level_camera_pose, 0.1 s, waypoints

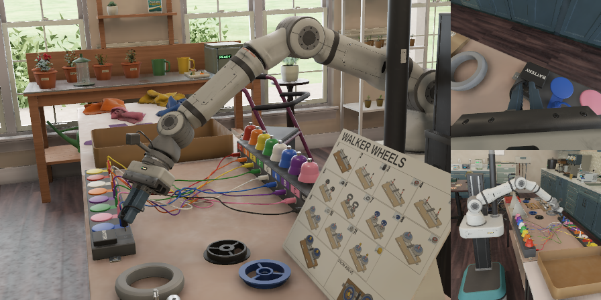R -231 429 1097, -47 71 -52, -74 0 67, 11. Base. Camera 1302, -1 26 97, 100 4 0
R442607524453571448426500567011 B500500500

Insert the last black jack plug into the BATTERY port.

R442608524452570447426500567000
